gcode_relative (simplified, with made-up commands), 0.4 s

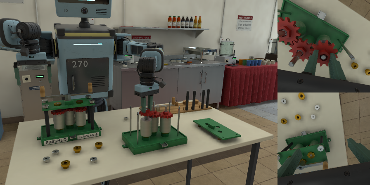R 442 -303 327, 0 1 -100, -1 -100 0, 110. L 588 164 187, 0 1 -100, 25 -97 -1, 27. Base. Camera 1473 -272 540, -88 39 -27, 40 91 1

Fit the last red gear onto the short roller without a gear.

T2 G91 G1 X0.4 Y-0.1 Z-12.1 A0.0 B0.0 C0.0 S1.3
